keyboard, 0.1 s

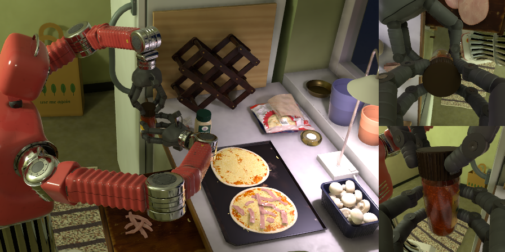R -78 973 1317, -76 14 63, 64 1 77, 41, tips 18 -29 147, 18 28 145, -18 26 144, -18 -28 147. L -87 910 1324, 4 99 -10, -93 0 -37, 30, tips 20 22 146, 18 -24 145, -18 -23 145, -18 23 145. Camera 1966, 3 59 80, 100 -5 0

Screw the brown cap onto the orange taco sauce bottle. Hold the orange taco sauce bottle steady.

R> x15 L> r1 x14 thumb 2 17 8 index -2 -23 13 middle -2 -22 14 ring -2 22 14
